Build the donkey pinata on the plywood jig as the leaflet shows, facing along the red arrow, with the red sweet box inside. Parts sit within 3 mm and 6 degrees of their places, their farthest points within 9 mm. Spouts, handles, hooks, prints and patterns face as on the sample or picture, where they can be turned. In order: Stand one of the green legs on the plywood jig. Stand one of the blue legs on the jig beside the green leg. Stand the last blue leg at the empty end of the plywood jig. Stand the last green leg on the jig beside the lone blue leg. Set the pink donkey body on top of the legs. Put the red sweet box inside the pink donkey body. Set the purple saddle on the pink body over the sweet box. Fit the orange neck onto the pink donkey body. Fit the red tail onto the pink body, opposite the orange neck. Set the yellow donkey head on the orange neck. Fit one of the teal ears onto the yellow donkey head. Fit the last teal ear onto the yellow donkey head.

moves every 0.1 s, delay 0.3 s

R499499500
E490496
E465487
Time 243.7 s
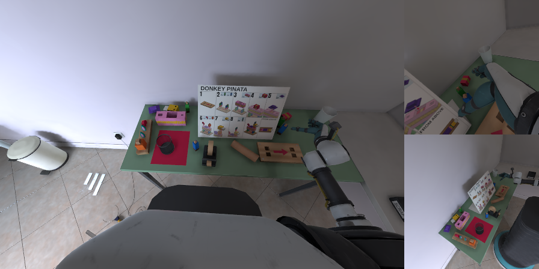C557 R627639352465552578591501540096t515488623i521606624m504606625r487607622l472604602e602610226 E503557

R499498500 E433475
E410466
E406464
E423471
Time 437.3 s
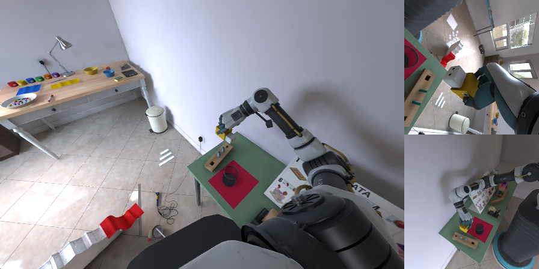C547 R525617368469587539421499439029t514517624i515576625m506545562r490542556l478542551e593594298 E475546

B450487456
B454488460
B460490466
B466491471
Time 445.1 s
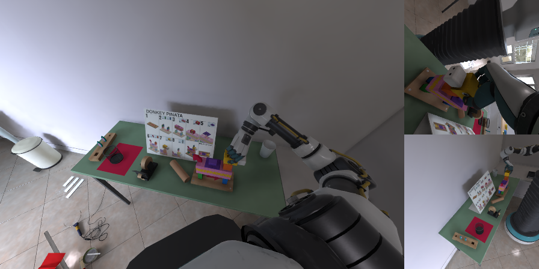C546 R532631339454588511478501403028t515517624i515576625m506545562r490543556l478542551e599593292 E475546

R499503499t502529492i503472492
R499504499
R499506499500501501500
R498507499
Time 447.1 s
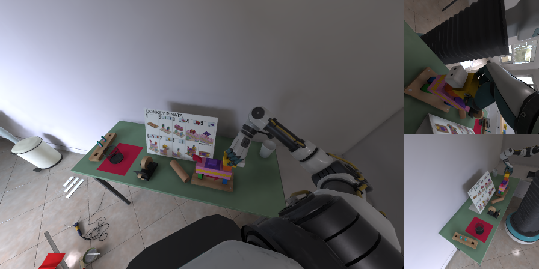C546 R532636338453587511478500403029t513517624i514576625m506545562r490543556l478542551e598596291 E475546

R499499500t500499500i500501500
R499497500t500497500i500502500
R498486500t501496500i500504500
R498475501500501500500t501488500i500512500m500499504r500499502l500499501
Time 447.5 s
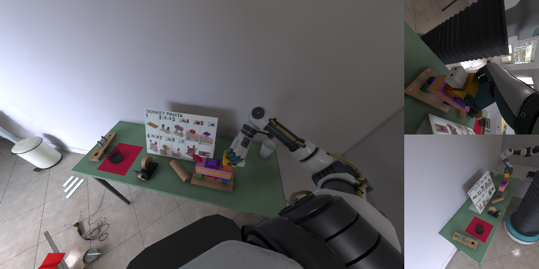C546 R532635338453587511477501403029t513516624i514576625m506545562r490543556l478542551e598595292 E475546

R498467511500505500500t502490500i501512500m500499506r500500504l501498505
R498467522500509500500t502493500i501506500r500499504l500498504
R498478534500513501500t501499500m500500506r500497504l501498504
R497493542500516501500m500500505r500498504l501499504
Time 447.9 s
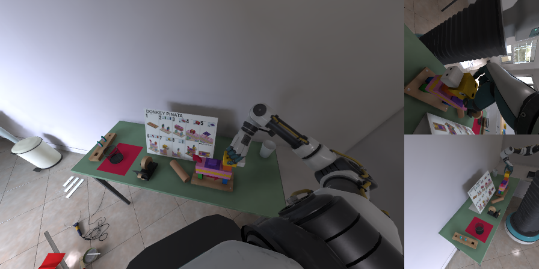C546 R532629339453588512476501403042t513508624i514586625m506545564r490542557l478541551e600590294 E475546

R497503545500517500500m500499505r500499505l501499504
R497506543500516500500l500500503
R497505535501513500500
R497503525501509500500m500500501r500500501
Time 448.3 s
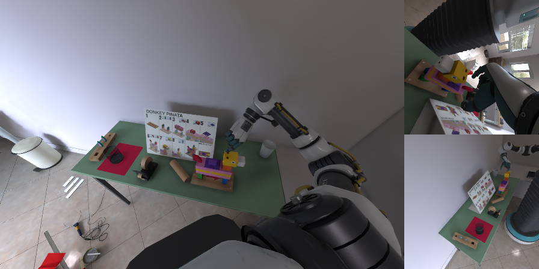C546 R531622355456587521457500410047t515505624i515589625m506544572r490540563l479539557e591595300 E475546

R498501512
hold
R500498499
hold
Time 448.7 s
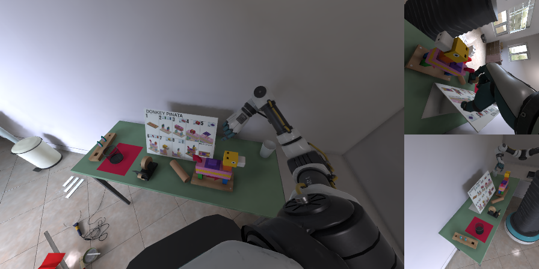C546 R531624369459587528443499418046t514505624i515589625m506543574r490540566l478539559e583600304 E475546

hold
B505504506
B513510517
B523517530
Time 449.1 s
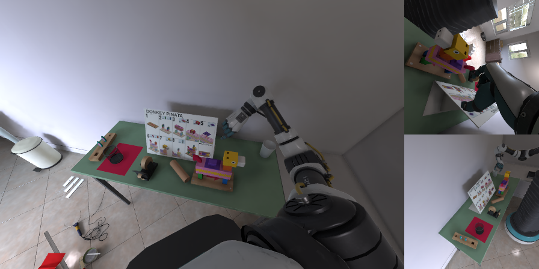C546 R531624369460587528443500418046t515505624i515589625m506543574r490540566l478539559e583600305 E475546

B531523540
B537529549
B540533555
B542534557
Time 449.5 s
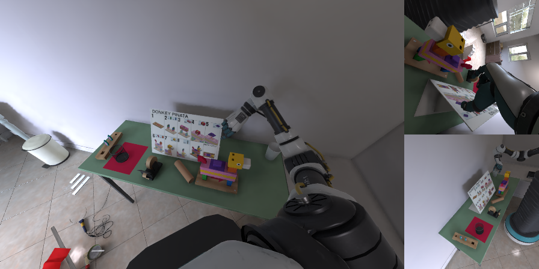C546 R529624370459587529443500418046t515505624i515589625m506543574r490540566l478539559e580600306 E475546

B541533556
B540532554
B535527547
B529522539
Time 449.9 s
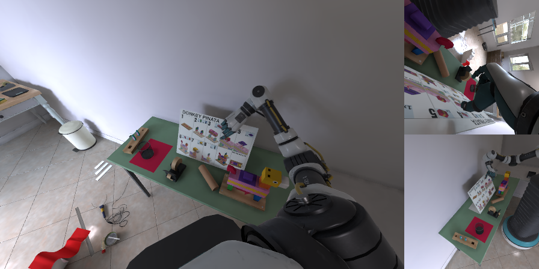C547 R530624369460587528443500418046t515505624i515589625m506543574r490540566l478539559e583600303 E475546

B520516528
B511509515
B505503506
B507501507
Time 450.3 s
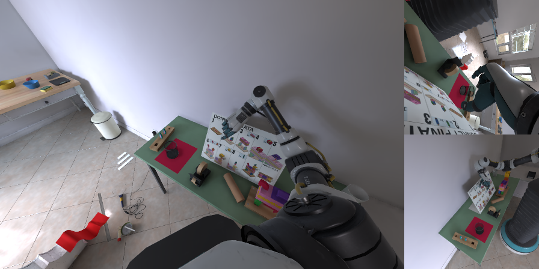C547 R532624369460587528443500418046t514505624i515589625m506543574r490540566l478539559e585599303 E475546

B514504516
B523507525
B531509533
B538511540
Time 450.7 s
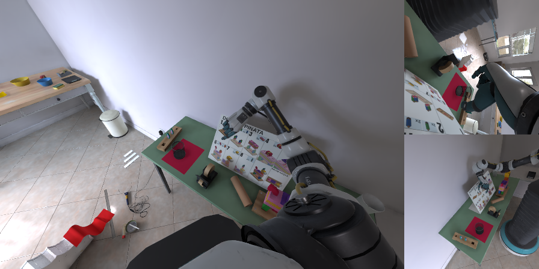C546 R531624370459587529443500418046t514505624i515589625m506543574r490540566l478539559e581599308 E475546

B542513544
B544513546
B544513548
B543513547
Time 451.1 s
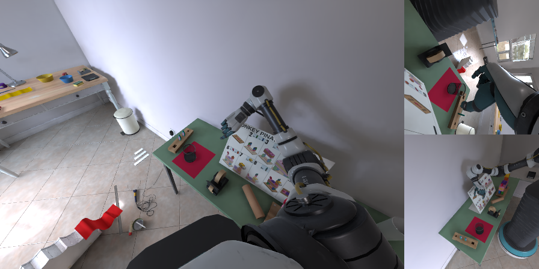C546 R530624370459587528443500418046t514505624i515589625m506543574r490540566l478539559e581600306 E475546

B541513544
B537511540
B531509534
B524507526
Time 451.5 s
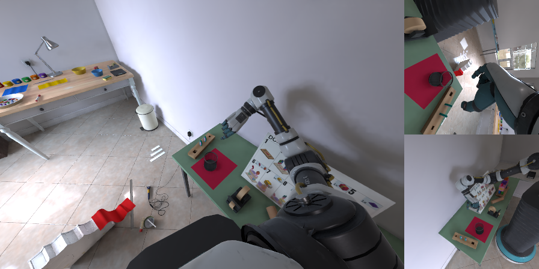C547 R531624369460587528443500418046t514505624i515589625m506543574r490540566l478539559e580600307 E475546

B516505518
B508502509
hold
hold
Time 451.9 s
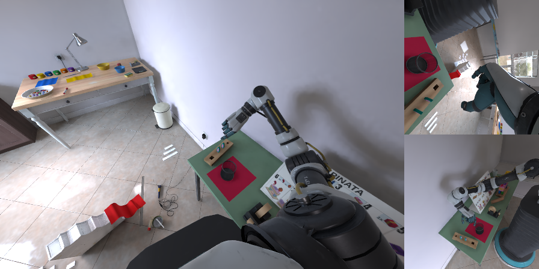C547 R531624368460587528443500418046t514505624i515589625m506543574r490540566l478539559e585599303 E475546

hold
hold
hold
hold
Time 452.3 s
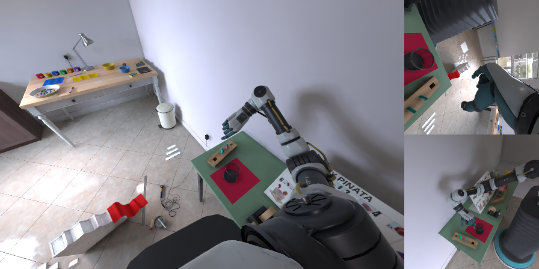C546 R531624369460587528443500418046t514505624i515589625m506543574r490540566l478539559e584599304 E475546

hold
hold
hold
R500510502500501500500
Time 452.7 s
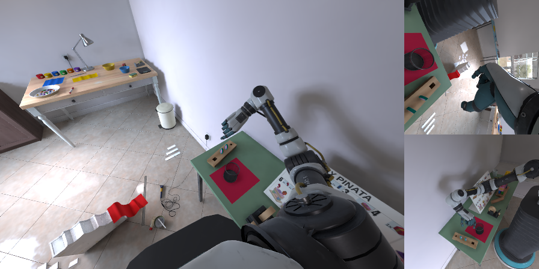C547 R531624369460587528443500418046t514505624i515589625m506543574r490540566l478539559e583600304 E475546

R500523506500502500500
R500537510500504500500
R500544513501506500500
R500548514501506500500
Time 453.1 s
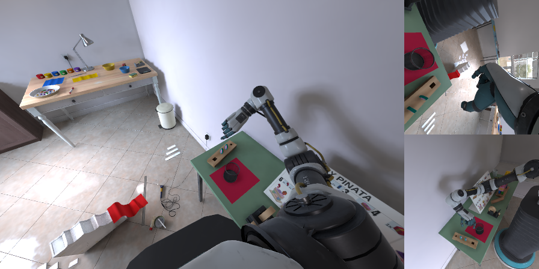C546 R531626370460587528442500418046t514505624i515589625m506543574r490540566l478539559e582600305 E475546

R501548513501506500500
R501547513501506500500
R501544512500506499500
R500535509500505499500
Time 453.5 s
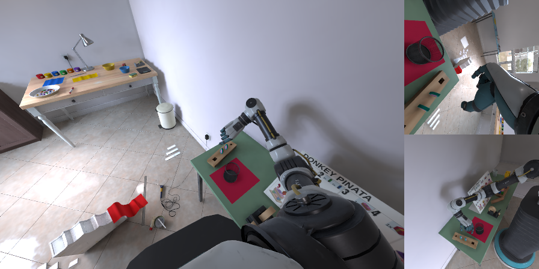C546 R531647376461587532436500423046t514505624i515589625m506543574r490540566l478539559e572609304 E475546

R500524507
R500511503501501500500
hold
R500498498
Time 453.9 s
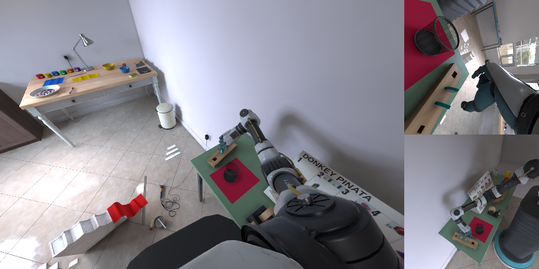C546 R532665381464587534430499428046t514505624i515589625m506543574r490540566l478539559e564611307 E475546

hold
hold
hold
hold
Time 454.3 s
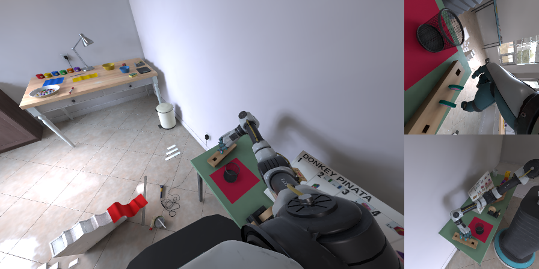C546 R532667382464587535430500429046t514505624i515589625m506543574r490540566l478539559e563611307 E475546

R499497498
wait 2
R500498498
hold
R500502498t500506500i500494500
R500509498
R499517499t500506500i500494500
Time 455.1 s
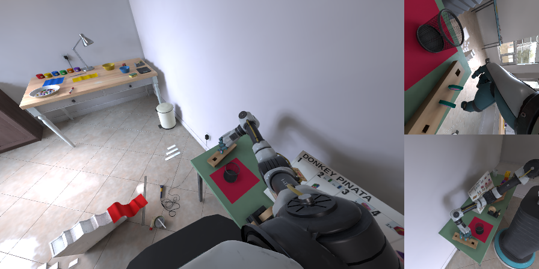C546 R532667382464587535430500429046t514505624i515589625m506543574r490540566l478539559e563611307 E475546

R499522499t500505500i500494500
R499521499i500494500
R499516499t500504500i500495500
R500509499t501503500i500495500
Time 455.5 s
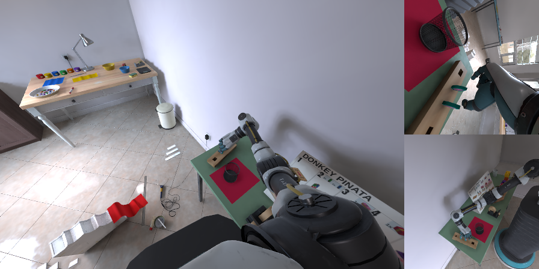C546 R532671382464587535430500429038t514510624i515583625m506543574r490540566l478539559e561611308 E475546

R500503498t501504500i500496500
Rt500504500i500496500
Rt500504500i500496500
Rt500504500i500496500
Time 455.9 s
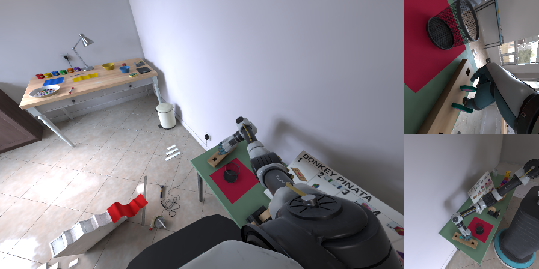C547 R532679382464587535430500429030t515515624i515576625m506543574r490540566l478539559e557609311 E475546

Rt500504500i500496500
Ri500496500
Rt500504500i500496500
Ri500496500
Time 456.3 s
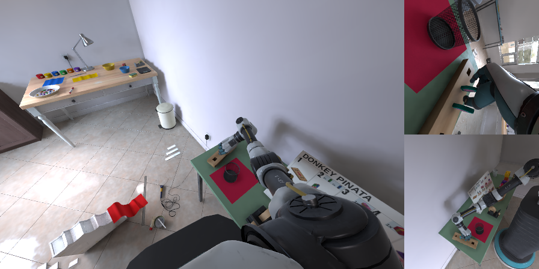C546 R532679382464587535430500429023t515519624i515572625m506543574r490540566l478539559e557610311 E475546

Rt500504500i500496500
Rt500503500i500496500
Rt500504500i500496500
Rt500504500i500496500
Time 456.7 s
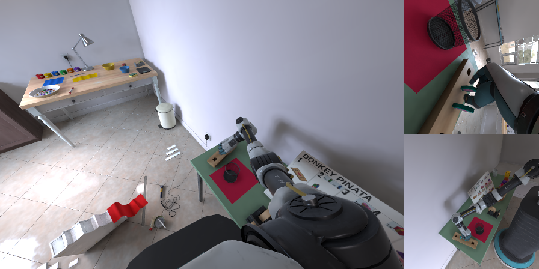C546 R532679382464587535430500429017t515523624i515567625m506543574r490540566l478539559e557610311 E475546

Ri500495500
Rt500504500i501495500
Rt500504500i501495500
Rt500504500i501495500
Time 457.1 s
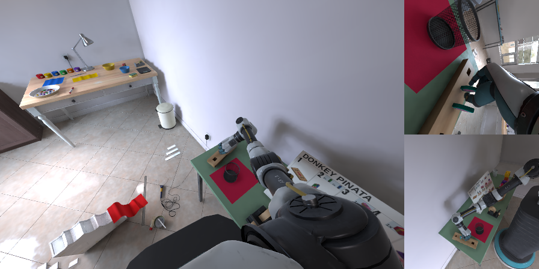C546 R532679382464587535430500429009t515528624i515562625m506543574r490540566l478539559e557610311 E475546

Rt499504500i500495500
Rt499504500i500495500
Rt500502500i500497500
Rt501503499i501495498m500500499
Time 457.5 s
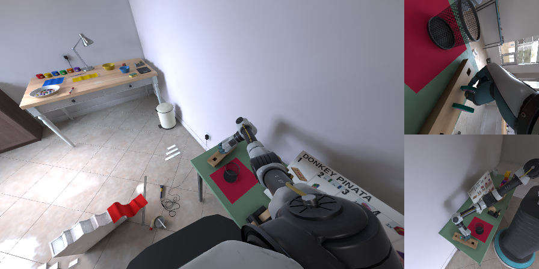C546 R532679382464587535430500429003t516532624i516557626m506543574r490540566l478539559e557610311 E475546

Rt501508497i501491496m500500497r500500498l501501498
Rt501511496i502489495r500500497
Rm500500497l501501497
Rt501511497i502489496m500500497r500500497
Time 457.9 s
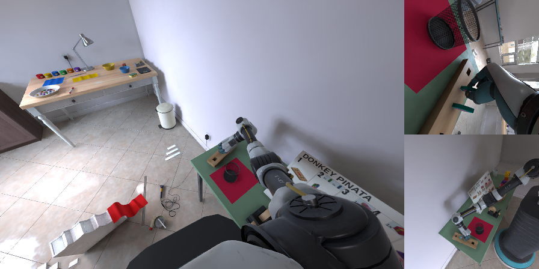C546 R532679382464587535430500429001t515533625i516554626m506543574r490540566l478539559e557610311 E475546

Rm500500497r500500497l500500498
Rm500500497l500500498
Rm500500497r500500497l500500498
R500496498
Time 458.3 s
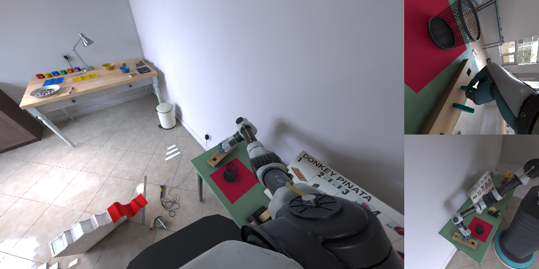C546 R532679382464587535430500429000t515534624i516553625m506544570r490540563l479540556e557610311 E475546

R500488498m500500497r500501497l500501498
R500478499500501500500
R501467500500504500500
R501457501500507500500m500501498r500501498l500501498
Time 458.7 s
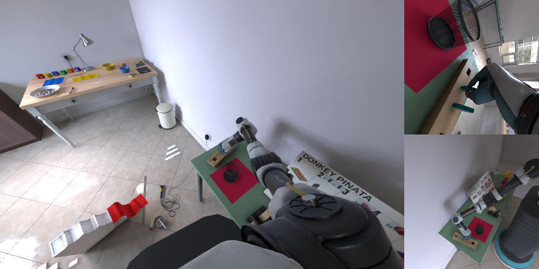C546 R532679382464587535430500429000t515535624i517554625m506544567r490540559l479540554e557610310 E475546

R502451502501511500500
R503448504501514500500
R503447504500516500500r500502499
R502448504500517501500
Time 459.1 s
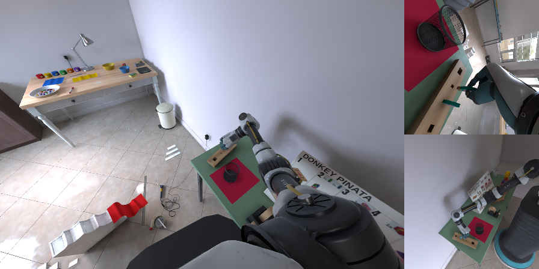C546 R533666383467587537426500433000t515535624i517553625m506544564r490541557l478541552e565611305 E475546

R501448505500518501500
R501449505500518501500
R502449505501518500500
R502448505501517500500
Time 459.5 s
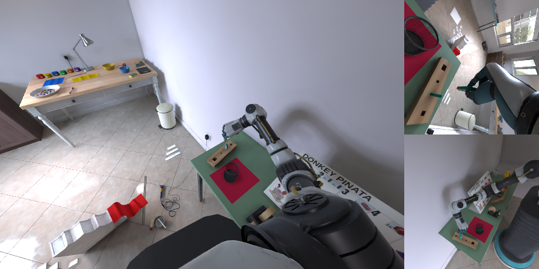C546 R535645385476587544413501451000t515535624i517553625m506545563r490543556l478542551e579607301 E475546

R502449505500516500500
R502452506500514501500
R502462505500511500500
R501472503501507500500
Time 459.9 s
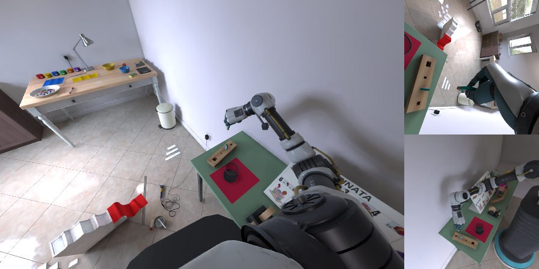C546 R536623388489586549403501476000t515535624i517553625m506545563r490543556l478542551e589598300 E475546

R500485501
R499495499500501500500
R499499499
hold
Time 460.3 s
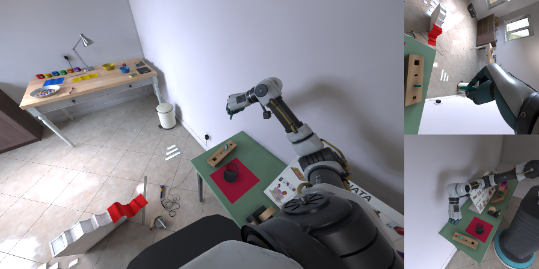C546 R538607390497586551400501492000t515535624i517553625m506545563r490543556l478542551e591593302 E475546

hold
B497500495
B492501486
B487501476
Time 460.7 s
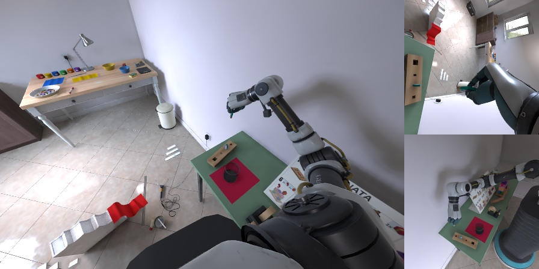C546 R538606390497586551400501493000t515535624i517553625m506545563r490543556l478542551e591592302 E475546

B482501467
B477502458
B473503450
B470504443
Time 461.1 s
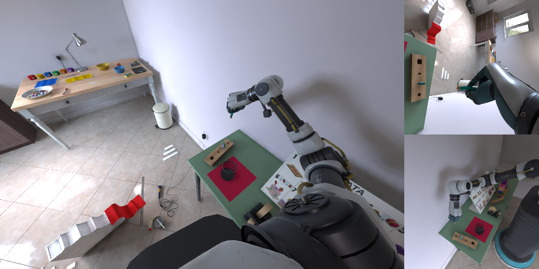C547 R538606390497586550400501493000t515535624i517553625m506545563r490543556l478542551e592592301 E475546

B466504436
B463505430
B460505425
B458505422
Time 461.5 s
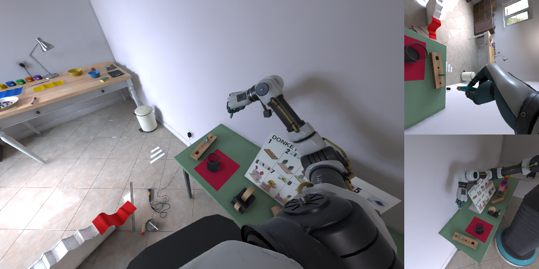C547 R538606390497586551400501493000t515535624i517553625m506545563r490543556l478542551e591592302 E475546

B457505421
B457506420
B457506420
B457506421
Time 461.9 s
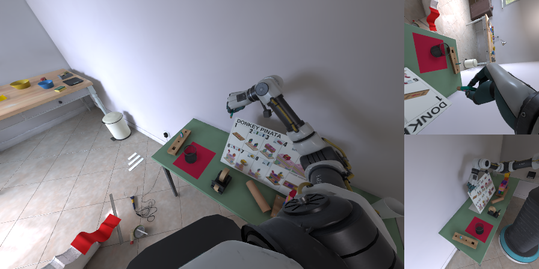C547 R538606390497586551400500493000t515535624i517553625m506545563r490543556l478542551e594592297 E475546

B458506422
Rt503511497 B460506425
B463505430
B465504435
